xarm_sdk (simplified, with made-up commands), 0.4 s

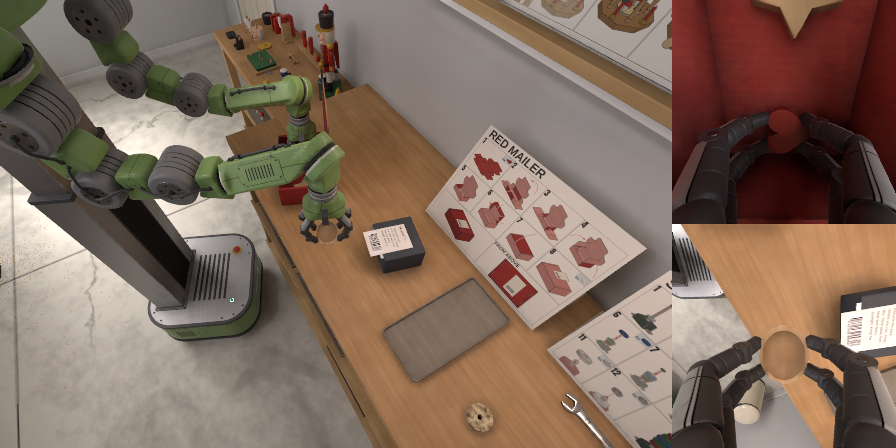R 590 -285 151, 0 0 -100, 100 0 0, 46, tips 18 -31 146, 18 31 146, -18 30 146, -18 -29 146. L 533 116 19, 0 0 -100, -100 -1 0, 31, tips 18 24 146, 18 -23 146, -18 -24 146, -18 21 146. Base. Camera 601 -758 870, 1 57 -82, 100 -8 -4
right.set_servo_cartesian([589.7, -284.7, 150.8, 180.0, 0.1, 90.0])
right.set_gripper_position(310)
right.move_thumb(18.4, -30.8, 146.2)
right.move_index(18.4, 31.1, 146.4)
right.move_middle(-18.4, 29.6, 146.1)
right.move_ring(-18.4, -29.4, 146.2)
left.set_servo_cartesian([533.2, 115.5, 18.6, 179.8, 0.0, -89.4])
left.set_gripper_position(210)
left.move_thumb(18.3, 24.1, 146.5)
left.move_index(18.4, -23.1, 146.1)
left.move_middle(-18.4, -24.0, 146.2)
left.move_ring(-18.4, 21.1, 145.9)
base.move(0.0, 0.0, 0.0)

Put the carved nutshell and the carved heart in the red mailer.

right.set_servo_cartesian([589.8, -284.8, 150.8, 179.9, 0.2, 90.0])
right.set_gripper_position(209)
right.move_thumb(18.0, -20.5, 143.9)
right.move_index(18.4, 15.9, 143.3)
right.move_middle(-17.4, 15.5, 142.2)
right.move_ring(-17.4, -15.6, 142.4)
left.set_servo_cartesian([533.0, 115.4, 18.7, 179.8, 0.1, -89.4])
left.set_gripper_position(233)
left.move_thumb(18.5, 26.4, 146.5)
left.move_index(18.4, -24.3, 146.2)
left.move_middle(-18.4, -26.3, 146.4)
left.move_ring(-18.4, 23.2, 146.0)
base.move(0.1, -0.2, 0.0)
